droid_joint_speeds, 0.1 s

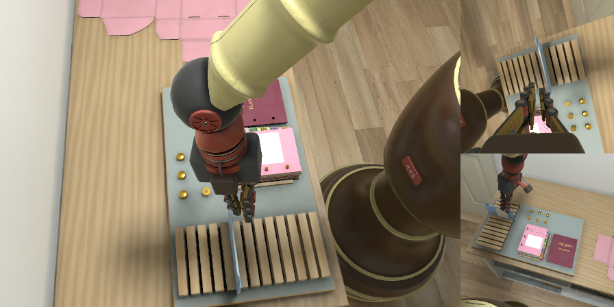R joints 6 23 33 86 16 48 -85, 585 -4 938, -12 22 -97, 91 -37 -19, 8. Torso joints 279. Base. Camera 670 167 1555, -14 -40 -91, -95 30 1

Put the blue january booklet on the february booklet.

[-0.36, -0.13, 0.01, 0.06, -0.51, -0.33, 0.19, 0.93, 0.000, 0.000, 0.000, 0.00]
